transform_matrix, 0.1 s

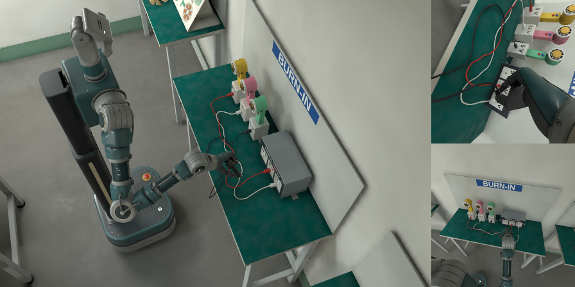R 424 -400 915, 52 -58 -63, 61 77 -21, 0, tips 19 36 124, 19 58 126, 7 45 63, -10 43 56, -22 41 51. Base. Camera 21 -1095 2396, 22 49 -84, 91 -42 0
matrix: -0.607 0.605 0.516 0.424 0.270 0.767 -0.583 -0.400 -0.748 -0.214 -0.628 0.915; gripper: 0.000; thumb: 0.019 0.036 0.124; index: 0.019 0.058 0.126; middle: 0.007 0.045 0.063; ring: -0.010 0.043 0.056; little: -0.022 0.041 0.051
base: 0.000 0.000 0.000

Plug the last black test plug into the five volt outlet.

matrix: -0.669 0.455 0.588 0.441 0.140 0.854 -0.502 -0.360 -0.730 -0.253 -0.635 0.910; thumb: 0.022 0.059 0.115; index: 0.020 0.035 0.116; ring: -0.010 0.044 0.055; little: -0.021 0.041 0.051
